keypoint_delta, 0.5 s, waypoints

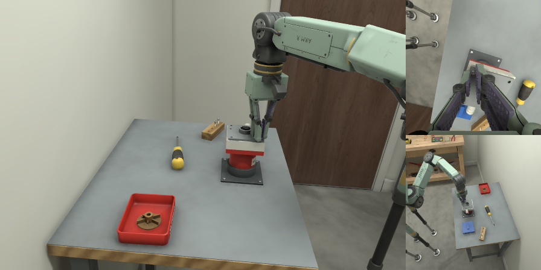R 156 335 736, 0 100 -1, -98 0 -22, 8. Base. Camera 473, 2 43 90, 100 -4 0

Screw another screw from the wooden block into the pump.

R505500499492500484504500516 B500500500
